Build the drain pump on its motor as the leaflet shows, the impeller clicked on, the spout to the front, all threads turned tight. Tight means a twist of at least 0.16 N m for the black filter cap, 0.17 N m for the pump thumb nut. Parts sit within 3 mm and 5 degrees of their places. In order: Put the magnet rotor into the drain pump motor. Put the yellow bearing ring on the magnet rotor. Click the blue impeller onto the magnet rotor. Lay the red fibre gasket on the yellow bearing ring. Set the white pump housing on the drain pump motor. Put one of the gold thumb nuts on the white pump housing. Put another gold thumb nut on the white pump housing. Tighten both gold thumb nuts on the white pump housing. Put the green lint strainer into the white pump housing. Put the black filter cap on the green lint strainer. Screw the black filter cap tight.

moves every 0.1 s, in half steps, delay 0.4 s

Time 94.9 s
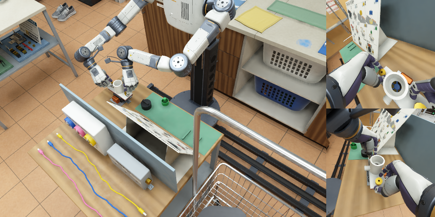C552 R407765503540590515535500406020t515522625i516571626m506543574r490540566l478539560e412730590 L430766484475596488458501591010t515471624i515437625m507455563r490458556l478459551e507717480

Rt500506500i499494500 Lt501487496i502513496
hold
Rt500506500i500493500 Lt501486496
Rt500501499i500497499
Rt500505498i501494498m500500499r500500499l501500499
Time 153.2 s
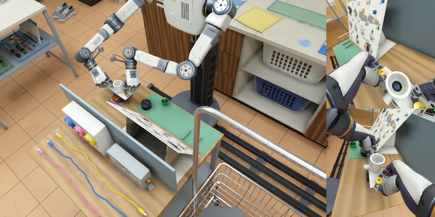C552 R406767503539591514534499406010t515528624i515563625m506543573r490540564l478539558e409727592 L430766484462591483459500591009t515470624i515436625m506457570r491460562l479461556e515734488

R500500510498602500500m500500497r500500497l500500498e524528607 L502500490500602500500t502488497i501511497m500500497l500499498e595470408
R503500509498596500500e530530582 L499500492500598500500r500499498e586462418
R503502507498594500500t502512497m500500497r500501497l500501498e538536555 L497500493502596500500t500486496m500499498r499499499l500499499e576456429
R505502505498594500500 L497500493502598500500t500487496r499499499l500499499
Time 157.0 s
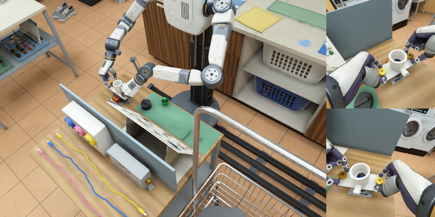C552 R407767504527591468425500434017t515524624i515569626m507544568r490540560l478540555e423742616 L431766484471591531571499570017t515475624i515431625m506455563r490457556l478458551e543719460

R500498490500394500500r500500502l500500502 L499502508500392498500m500502504l500500502
R503496492498402500500 L499502508500404498500m500500502r500500502l501500502e405514590
R503496494498442500500 L501502508498444498500m500500502r500500502e441500553
Rl501500501 L501502504498480498500r500500502
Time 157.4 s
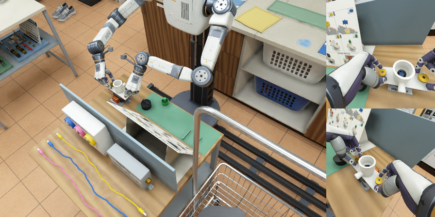C552 R406767504541591492481500402018t515524624i515570626m507543573r490540565l478539557e411730612 L431766484458590505512500599017t515476624i515431625m507457569r490460560l478460554e533730472

L504500503500496498500m500499502r500500502l500500502
R502498502500500500500 Lr500500502
L500500500r500500502l500500502
Lr500500502
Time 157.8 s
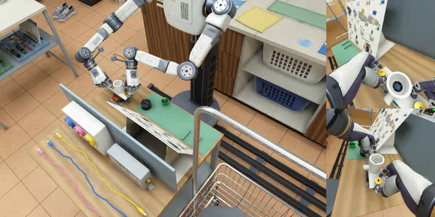C552 R406767503540591514534499406018t515524624i515570626m507543574r490540566l478539559e408726593 L430766484461591483460500591017t515476624i515430625m507457573r490460563l479460557e516734487

hold
Ll501501501
L498500500
hold
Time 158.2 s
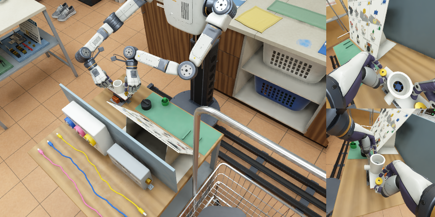C552 R406767503540591514534499406018t515524624i515570626m507543574r490540566l479539559e408725593 L431766484462591483459500591018t515476624i515430625m507457574r490460565l478460559e516734488

hold
hold
hold
Rt500503501i500496500 Lt500497500i500504500
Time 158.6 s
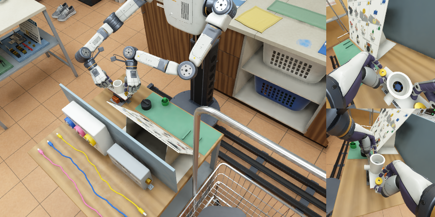C552 R406767503540591514534499406018t515524624i515570626m507543574r490540566l479539559e408725593 L431766484462591483459500591018t515476624i515430625m507457574r490460566l479461560e515734488

Rt500504501i500495500 Lt500496500i500505500
Rt500504500i500494500 Li500505500
Ri500498500 Lt500496500i500505500
Rt500506499i500495499m499500499r500500499 Lt500498499i500503499
Rt501511497i501490497m500500497r500500497l500500498 Lt501493498i501506498m500500498r500500498l500499498
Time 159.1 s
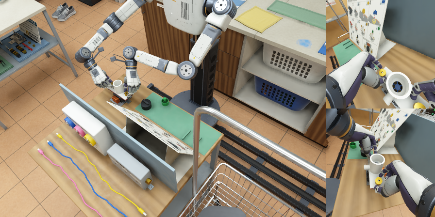C552 R406767503540591514534499406017t515524624i515569626m507543574r490540566l479539559e408725593 L431766484462591483459500591017t515475624i515430625m507457574r490460566l479461560e515734488

Rt501515496i502485495 Lt501488497i502511496m500500497r500500497l500500497
Rm500500497r500500497l501500497 Lt501487497i502511497m500500497l501500497
R500500500500502500500t501514496m500500497r500500497 L500500498500504500500t501487497i501511497m500500497r500500497l501500497
R500500502500538500500m500500497r500500497l501501498 L501500496500538500500i501511497m500500497r500500497
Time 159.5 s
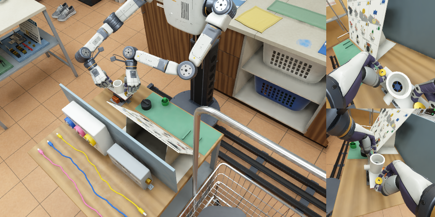C552 R406767503540591514534499406011t515528624i515564626m506543574r490540566l479539559e408725593 L430766484462591483459500591012t515472624i515436625m507456574r490460566l479461560e515734488

R499502506500582500500m500500497r500500497l500500498 L501500492500582500500m500500497l500500498e577490421
R501502508500604500500t501515496m500500497r500500497l500500498e531548610 L502500490500604500500m500500497r500500497l500500498e598478402
R501500508500604500500e551558589 L500500490500606502500m500500497l500500498e595466410
R501502508498600500500t502514496m500500497r500501497l500501498e555554563 L497500491502600500500e585458424
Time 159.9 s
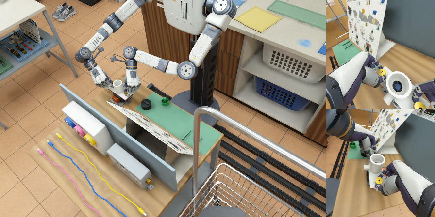C552 R406767503540591513532500405009t515529624i515563625m507544570r490540562l479539556e408725593 L430766484461591485462500593010t515471624i515437625m507456571r490460563l479461556e516734488

R503502507498598500500e557552539 L497500493502600500500m500500497r500499497l500499498e569448434
R505502505498598500500 L497502495502602500500
R505500505498592500500m500501498r499501498l500501498 L497500495502592502500
R504500503500580500500 L496500497502578502500i502513496m500499498r499499499l500499499
